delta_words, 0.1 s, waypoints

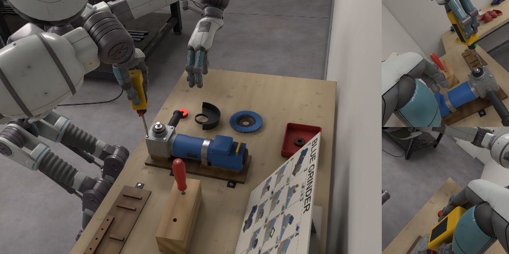R -202 553 807, 2 100 -1, 16 1 99, 35, tips 14 30 152, 34 83 154, 9 87 154. L -26 595 939, -6 98 -19, 26 20 94, 86, tips 21 -5 154, 34 -111 155, 9 -111 155. Base. Camera 817, -6 65 76, 100 9 0

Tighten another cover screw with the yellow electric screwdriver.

R right 1 down 11 near 2 tipleft 1 close 16t511544483i497480493m499478492 L right 2 down 1 near 1 tipaway 0 close 1t500500500i500500500m500500500 B500500500
